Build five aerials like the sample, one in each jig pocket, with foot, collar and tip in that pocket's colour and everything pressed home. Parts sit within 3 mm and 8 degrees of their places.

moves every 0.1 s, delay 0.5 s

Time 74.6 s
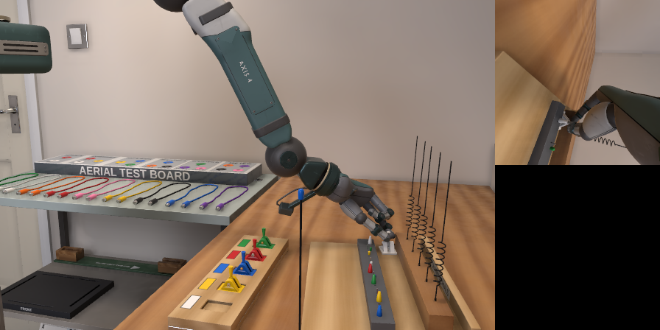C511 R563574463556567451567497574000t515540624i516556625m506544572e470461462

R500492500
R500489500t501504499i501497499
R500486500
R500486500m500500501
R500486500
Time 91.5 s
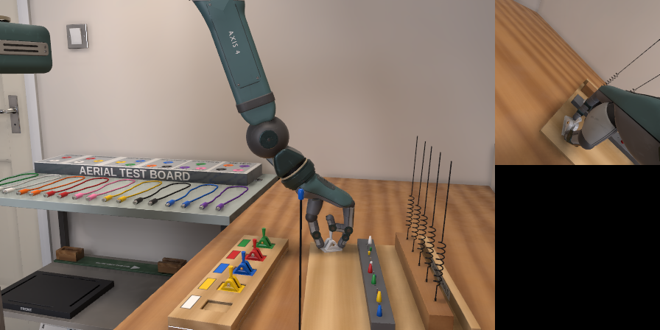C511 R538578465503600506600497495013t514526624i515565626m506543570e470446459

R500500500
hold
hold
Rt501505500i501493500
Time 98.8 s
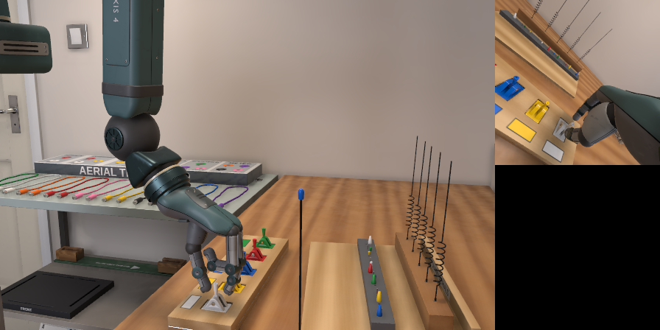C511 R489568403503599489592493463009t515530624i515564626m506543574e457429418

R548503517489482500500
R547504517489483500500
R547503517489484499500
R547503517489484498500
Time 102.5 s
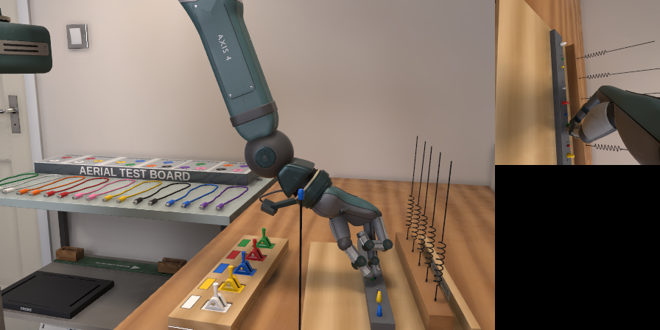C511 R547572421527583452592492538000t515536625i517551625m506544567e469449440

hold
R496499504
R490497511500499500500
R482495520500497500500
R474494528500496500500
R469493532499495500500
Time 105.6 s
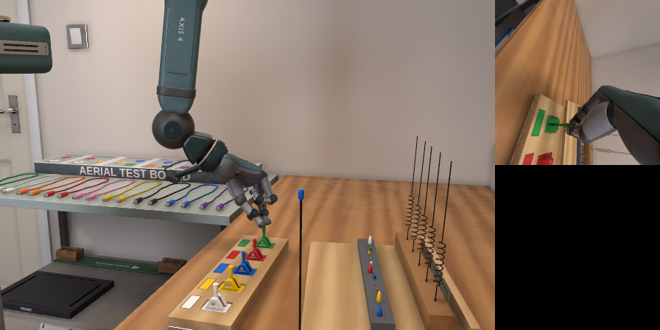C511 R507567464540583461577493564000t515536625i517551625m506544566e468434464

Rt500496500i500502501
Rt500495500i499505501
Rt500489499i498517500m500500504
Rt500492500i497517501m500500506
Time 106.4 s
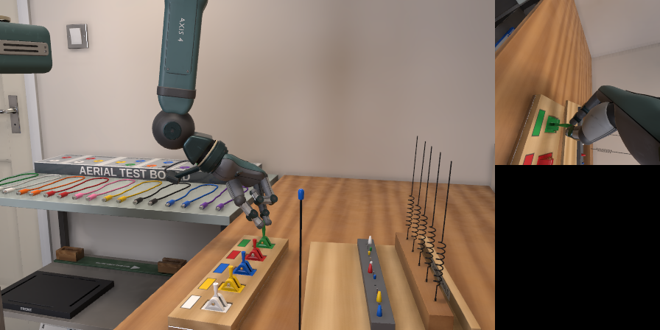C511 R507567464540583461577493564002t515531625i516553626m506544567e468434464

hold
R500498500
R500492500
R501486499
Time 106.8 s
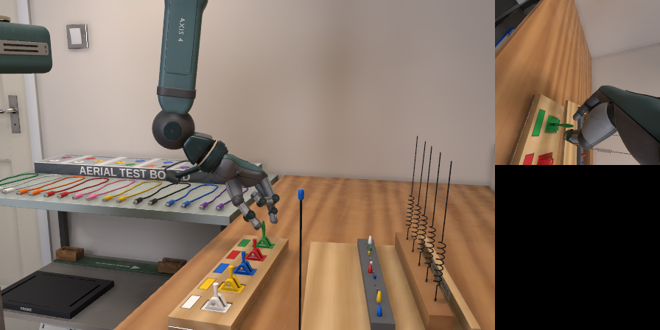C511 R507567464540583461577493564010t515529624i515564625m507544573e468434464

R509486493501502500500
R519492485501504500500
R530499476500506500500
R537504470500507500500
R539507468500507500500
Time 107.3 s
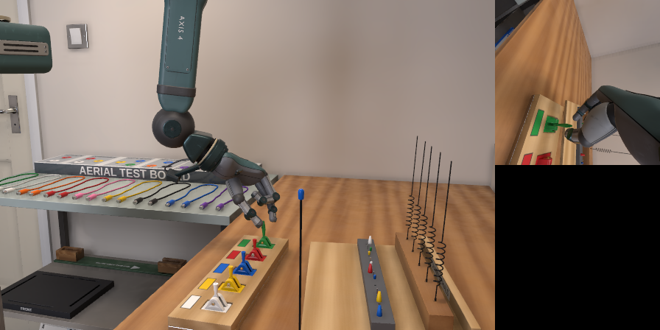C511 R507563464540583461577493564009t515530624i515564625m507544574e467431464

R539507468500507500500
R538507468500507500500
R538506469500506500500
R538506469500506499500
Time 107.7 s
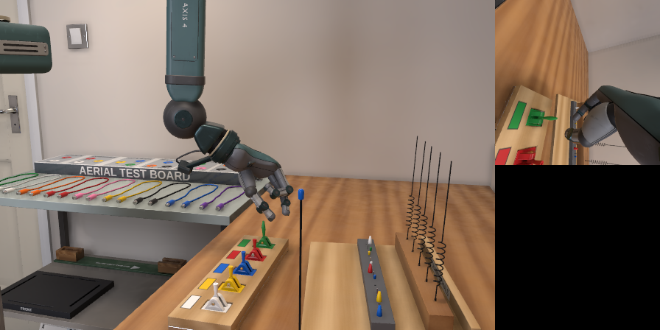C511 R517562457537583459581493558009t515530624i515564625m507544574e468431457

R535507471500505499500
R525510479500504500500
R515512488
R507509495500501499500
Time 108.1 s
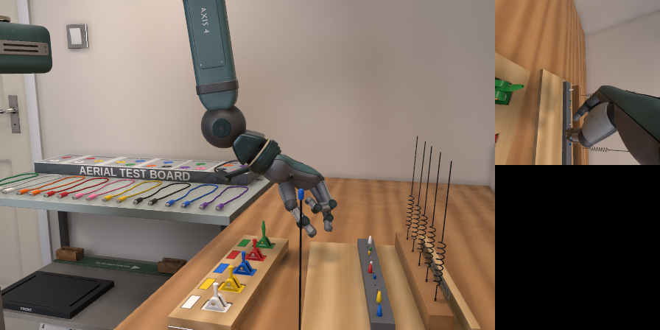C511 R533565443532583456587493550009t515530624i515564625m507544574e469437450

hold
hold
hold
R500505501t500504500i500495500
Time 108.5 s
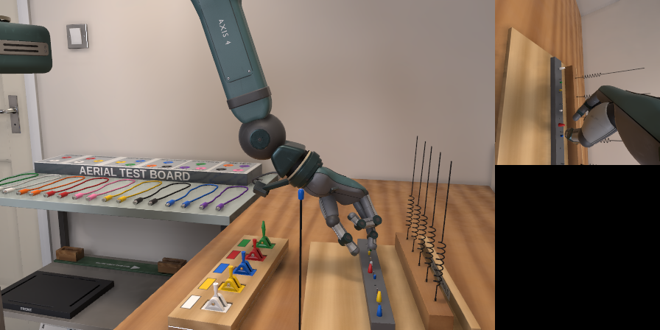C511 R547569432530584454590492544009t515530624i515564625m507544574e469446445

R501509501
R501509501t500504500i500495500
R501507500t500504500i501494500
R500505500t500504500i501495500
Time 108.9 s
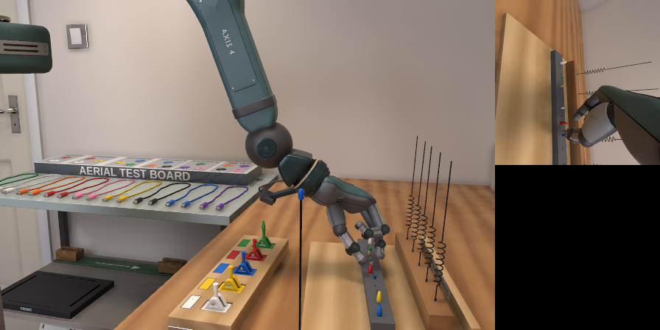C511 R548571431530583454590492543009t515530624i515564625m507544574e469447445

Rt500504500i501494500
Rt500504500i500495500
hold
Rt501503499i501495498
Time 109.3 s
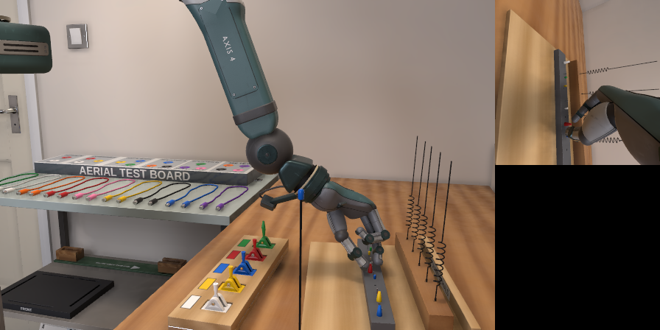C511 R548574431530584454590492543003t515534624i516559626m507544574e470451445

Rt501504498m500500497
hold
Ri500499499m500500497
Ri500500499m500500497
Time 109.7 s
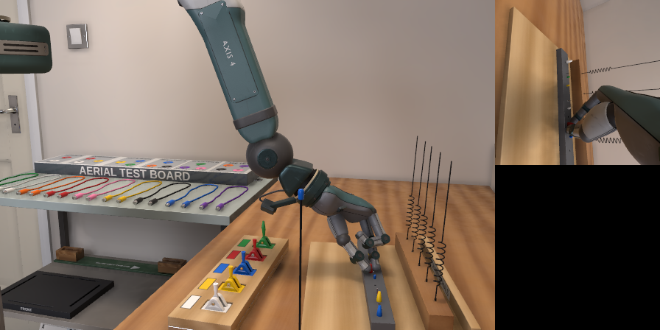C511 R548575431530583454590492543000t515537625i516554626m507544574e470452445

hold
R500499500
R500496500
R500493500
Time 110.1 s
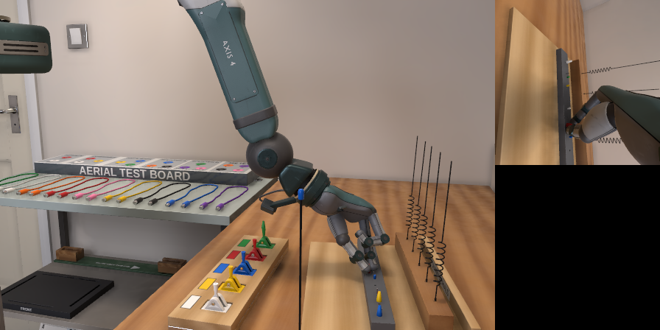C511 R548575431530583454590492543000t515535624i517550625m507544571e470452445

R500491500
R499491500
R500492500
R500495500
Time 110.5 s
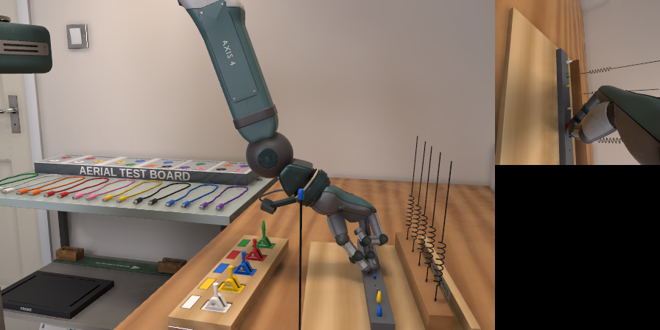C511 R548574431530583454590492543000t515535624i517550625m507544569e470451445

hold
hold
hold
R491497504500499500500
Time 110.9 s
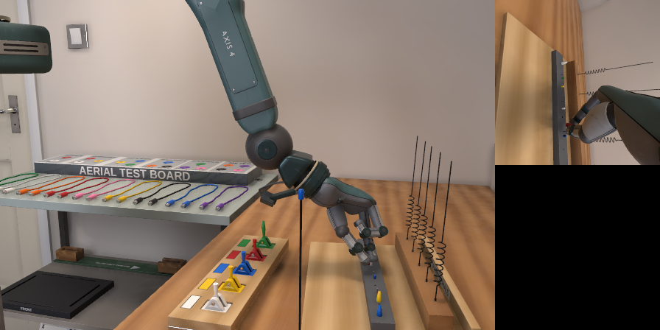C511 R548570431530583454590491543000t515535624i517550625m507544569e469447445

R480495508
R468493513499498501500
R460492516499497501500
R456491517499497500500
R455491517499496500500
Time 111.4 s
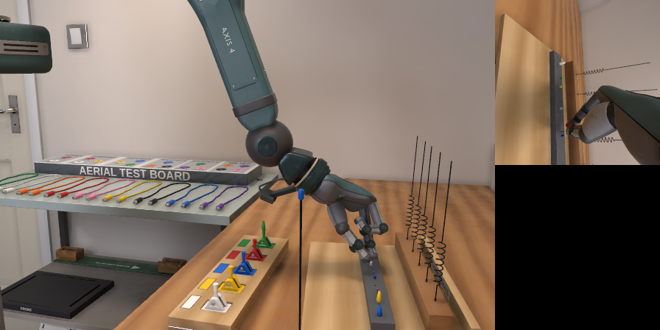C511 R547570431530583454590492544000t515535624i517550625m507544569e469446445

R455491517499496501500
R455491517499496501500
R455492517499496501500t501507498m500500499
R459495516499496500500t501508498
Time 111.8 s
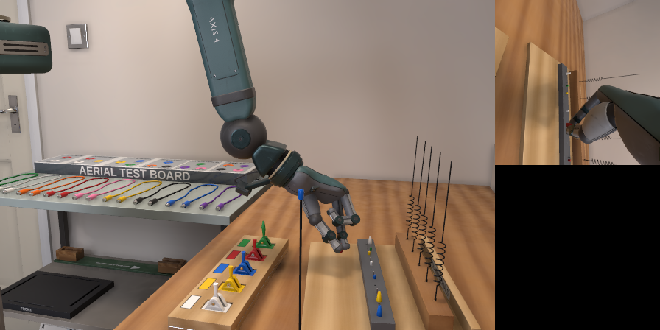C511 R533567437532583454588492547000t515535624i517550625m507544569e468437448

R472504511499497500500m500500498
R485513505t501507498
R494511502t501506499
Rt501505499i500501500
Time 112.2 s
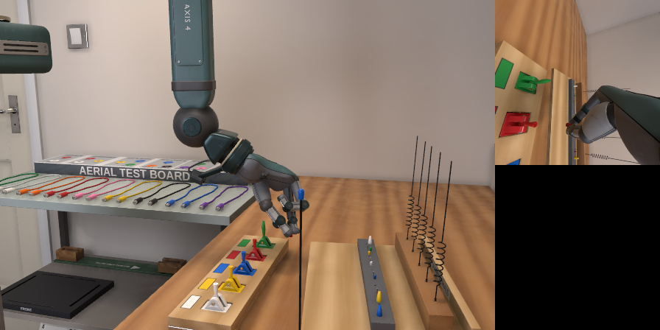C511 R513562445534582455585494552000t515535624i517550625m507544568e467430452

Rm500500501
Rt501506498
hold
R501503500499499500500
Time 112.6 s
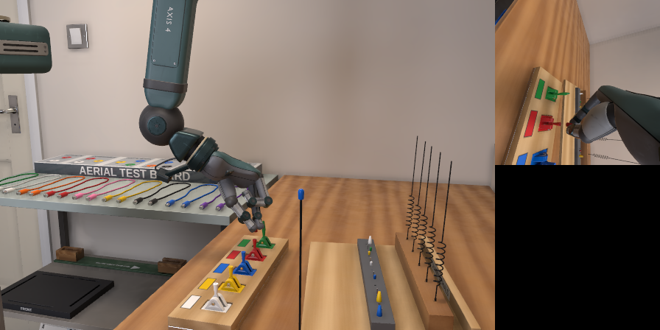C511 R502565449535582455583494555000t515536624i517550625m507544567e468433454

R501505500498498500500
hold
hold
R500500500
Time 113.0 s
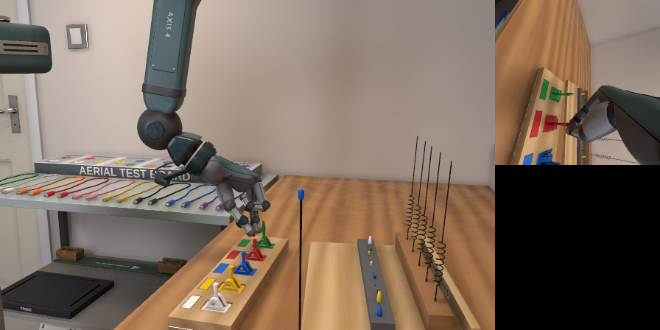C511 R502565449535582455583494555000t515536624i517551625m507544567e468433454

hold
Rt501504499
Rt500501500
Rt500499500i500501500
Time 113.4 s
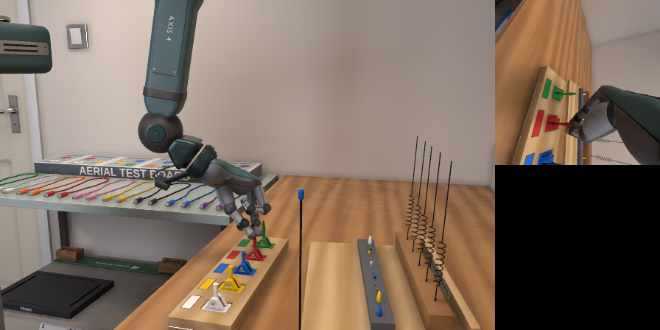C511 R502567449536581454582495557000t515536624i517551625m507544567e468435454

Rt500497500i499503501
Rt500496499i499506501
Rt500490499i498517500m500500503
Rt500493500i498515500m500500505
Rt500499500i499509499m500500505
Rt500503500i500502499m500499503
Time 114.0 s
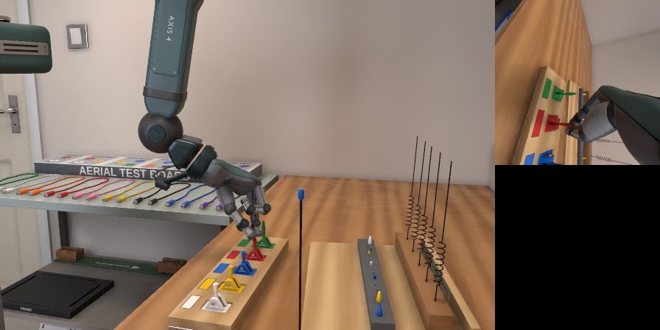C511 R502567449536581454582495557000t515534625i517550625m507544567e468435454

Rm500500502
Rt500502500i500499500
hold
R500498500
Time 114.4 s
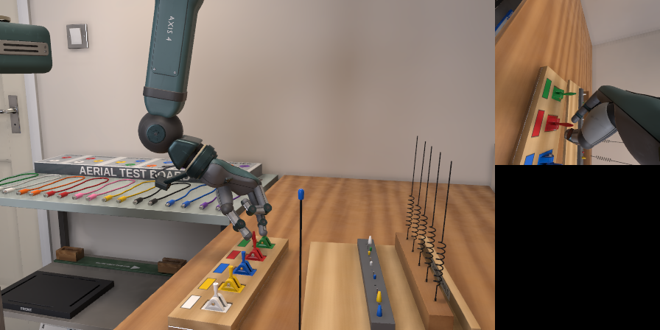C511 R502566449536581454582495557013t515526624i515564626m507544571e468435454

R500491500
R501485499
R507486490501503501500
R516491478502506501500
R525498468503509501500
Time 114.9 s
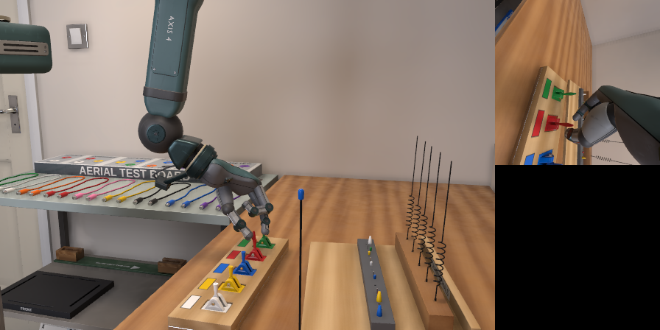C511 R502566449536581454582495557009t515530624i515564626m507544574e468434454

R530503461503511501500
R532504458503511500500
R531504458504511500500
R531504458504510500500
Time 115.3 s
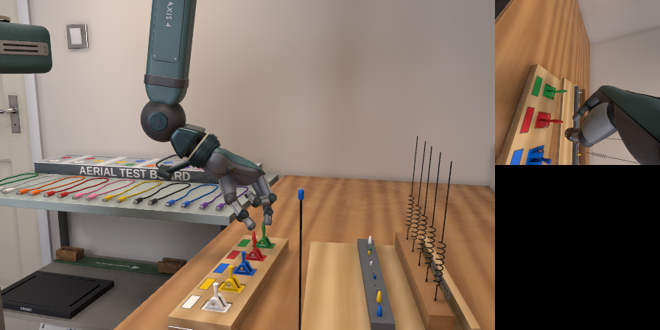C511 R507561443532582454586495551009t515530624i515564626m507544574e467428451

R531504458503510501500
R531504458503509500500
R531504458503509500500
R530504459504509500500
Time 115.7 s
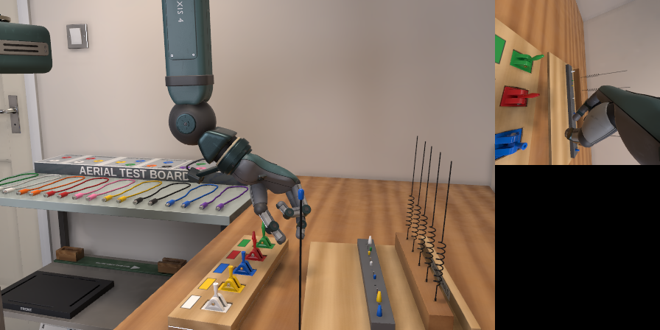C511 R519563427525585453592494538009t515530624i515564626m507544574e466431441

R529504462503508500500
R521508472502506499500
R513512483502504499500
R506508492
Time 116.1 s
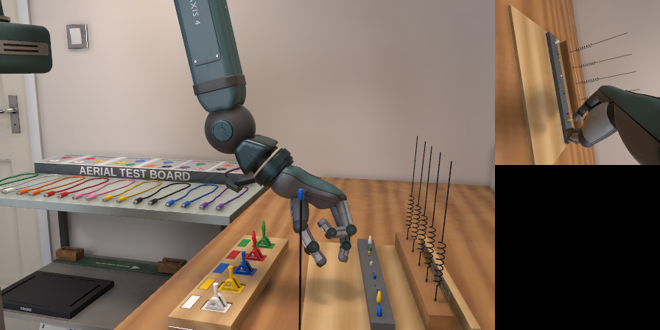C511 R533565409517588455597493524009t515530624i515564626m507544574e465437432

hold
hold
R499500501500500500500
R500501500t500504500i500495500
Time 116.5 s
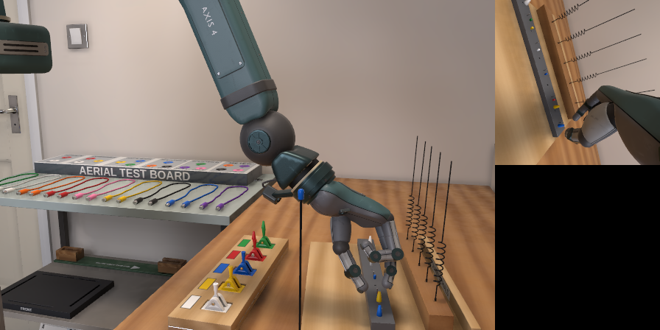C511 R542569397513590457599492514009t515530624i515564626m507544574e465446427

R500505500
R500509501t500504500i501494500
R500510501t500504500i501494500
R500507501t500504500i501494500
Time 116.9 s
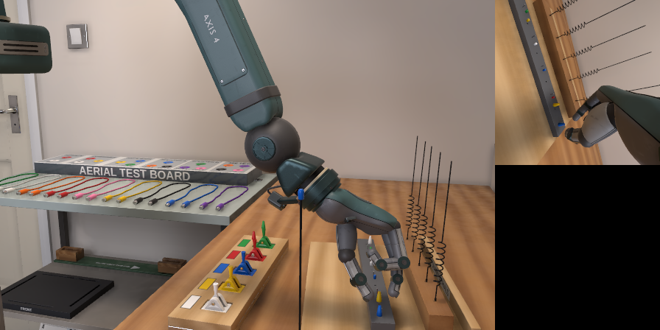C511 R542569396513590457599492513009t515530624i515564626m507544574e465447427

R500504500t500504500i501494500
R500502500t500504500i501495499
Rt500502500i500497499
Rt500503499i500495498
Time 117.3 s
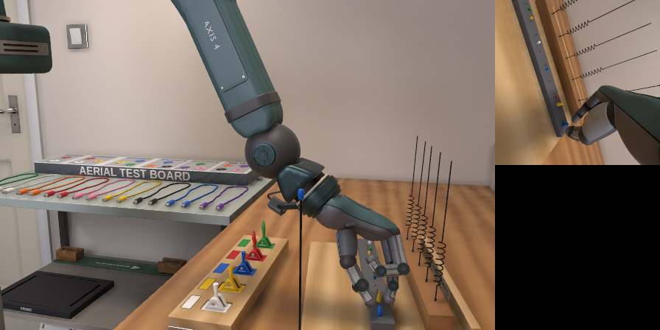C511 R543572396513590458599492513001t515535624i516557626m507544574e465450427

Rt501505498i501494498m500500497
Ri501494498
Rm500500497
Rm500500497
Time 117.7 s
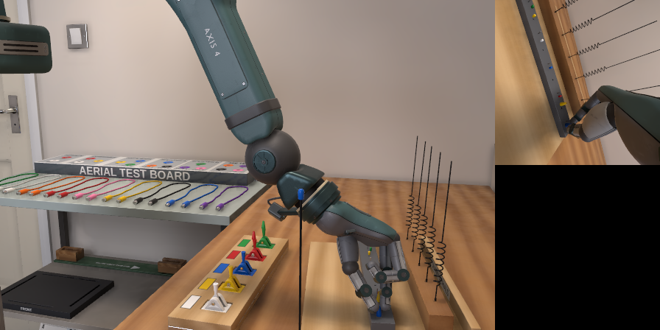C511 R543573396513590458599492513000t515537625i517553626m507544574e465451427

Rm500500497
hold
R500498500m500500497
R500496500
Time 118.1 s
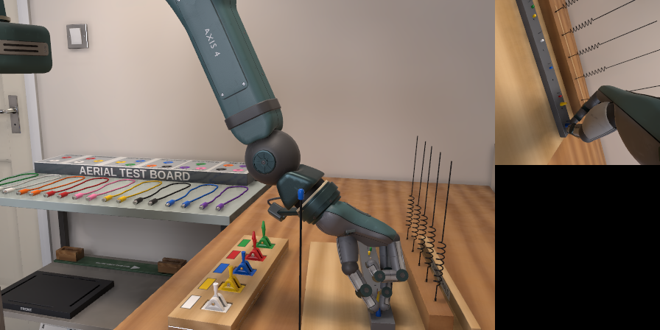C511 R543573396513590458599492513000t515538624i517552625m507544571e465451427

R500493500
R500491500
R500491500
R500492500
R500495500
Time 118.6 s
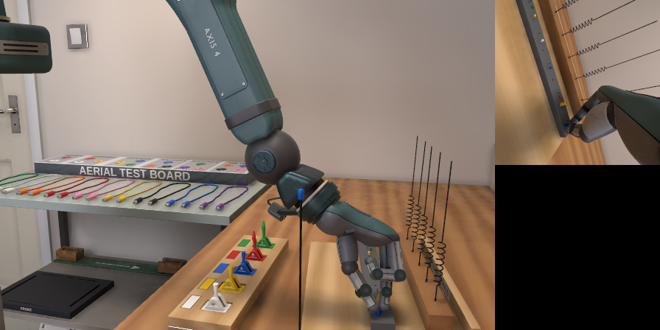C511 R543573396513590458599492513000t515538624i517552625m507544567e465451427

R500498500
hold
hold
R492498507500499500500
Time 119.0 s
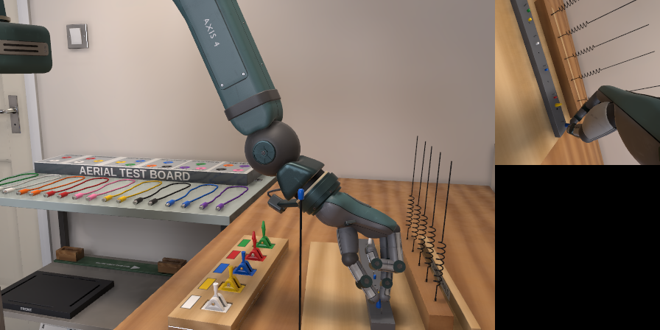C511 R543569396513590458599492513000t515538624i517552625m507544566e465447427

R483496514
R475494521500498500500
R468494527500497500500
R465493529500497500500
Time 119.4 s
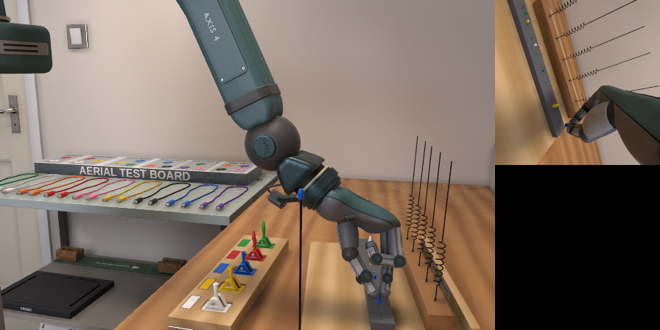C511 R542569397513590458599492513000t515538624i517552625m507544566e465447427

R463493530500497501500
R463493531500496501500
R462493532500496501500
R463493532500496501500
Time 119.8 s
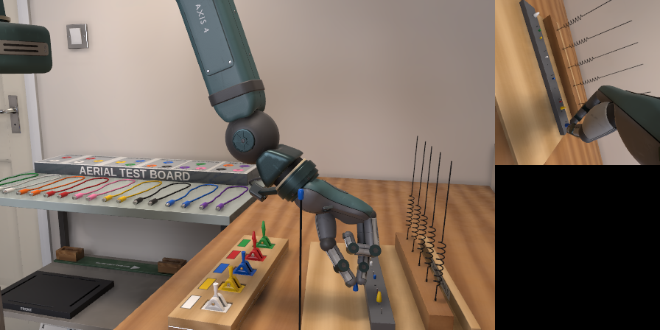C511 R532566405515589458598492516000t515538624i517552625m507544566e465438430

R463493530500496500500
R464494530500495500500
R468496527500495501500
R478506519
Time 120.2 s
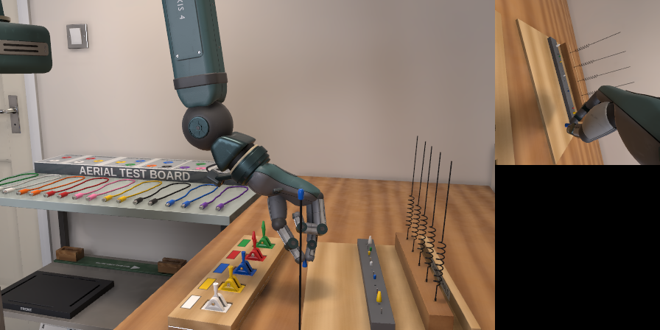C511 R516563419517590459597492522000t515538624i517552625m507544566e464430435

R488513510500498500500
R496510504500499500500
R499504502
hold
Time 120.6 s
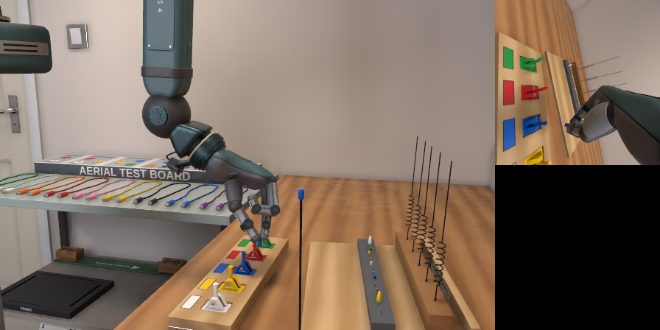C511 R501560431519589460595493529000t515538624i517552625m507544566e464425441

R500500500
hold
hold
R501502500
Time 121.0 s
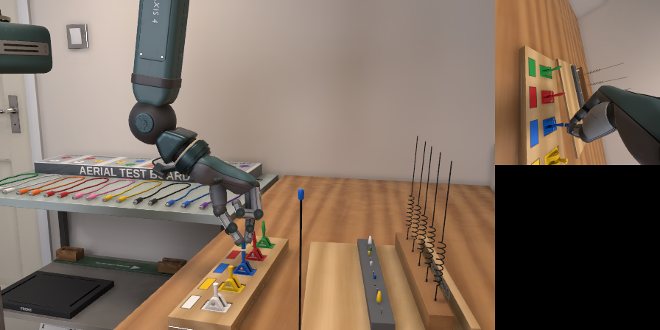C511 R497564434520590460595493531000t515538624i517552625m507544566e466429442

R502504501
R501504501
hold
hold
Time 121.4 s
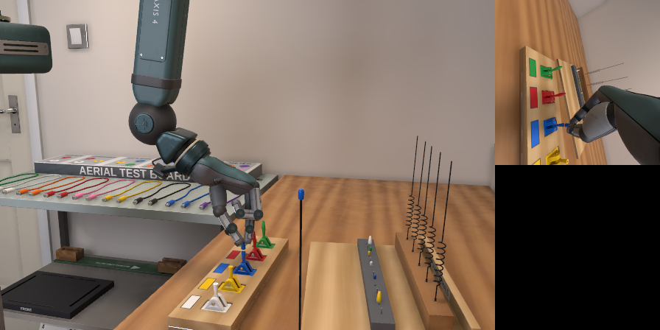C511 R498564434520590460595493531000t515538624i517552625m507544566e466429442

hold
Rt501503499i501497499
Rt499500500i500499500
Rt500498500i500502500
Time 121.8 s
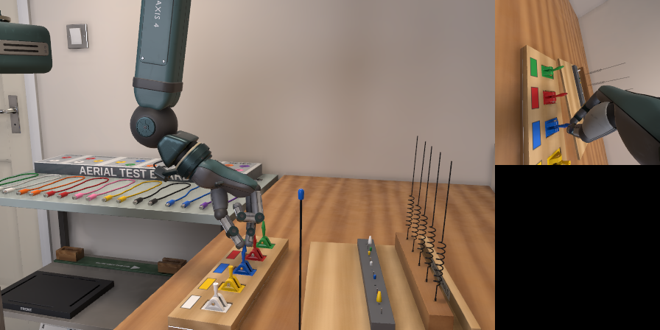C511 R498565434520590460595493531000t515538624i517552625m507544566e466431442

Rt500496500i499504500
Rt500491500i498513500m500500502
Ri499510500m500500505
Rt500497500m500500505
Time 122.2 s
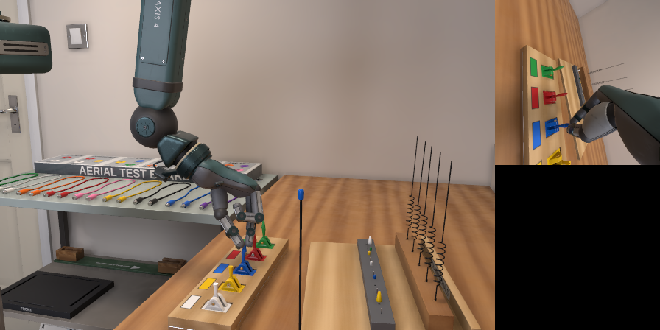C511 R498565434520590460595493531000t515537624i517553626m507544566e466431442

Rm499500505
hold
hold
R500495500m500500501
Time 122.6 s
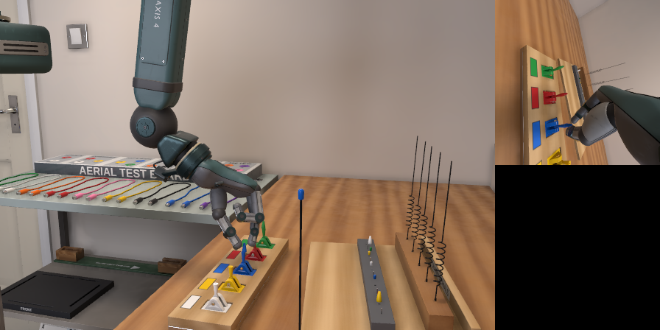C511 R498565434520590460595493531008t515530624i515562626m507544568e466431442

R500487500m500500501
R506485496
R517490490499501500500
R529497483
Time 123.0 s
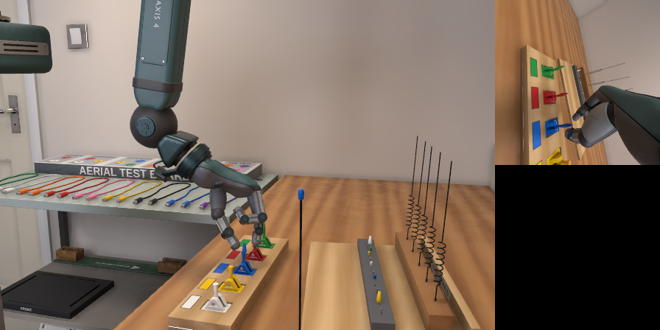C511 R498565434520590460595493531009t515530624i516564626m506544573e466431442

R538504478498501499500
R542507475497501498500
R543508474497501499500
R543508474497501499500
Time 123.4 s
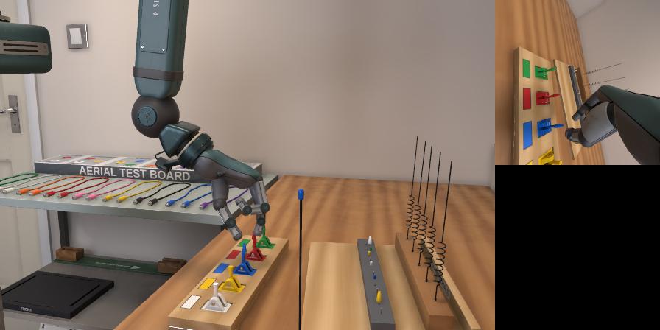C511 R501560432520589460595493530009t515530624i516564626m506544574e465426441

R544507474497500498500
R543507475497500498500
R542508476497500499500
R535510480497499499500
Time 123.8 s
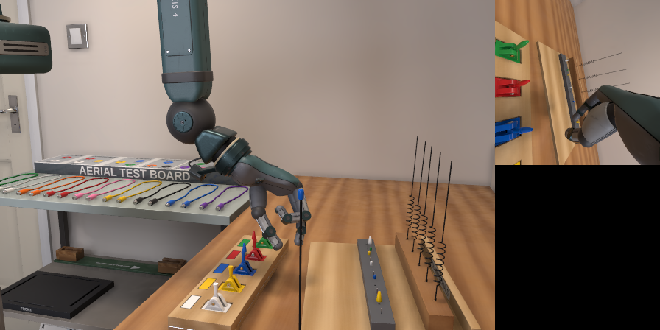C511 R522563420520587456596493529009t515530624i516564626m506544574e465431437

R523513487497499498500
R512511494
R504505498
R501501500
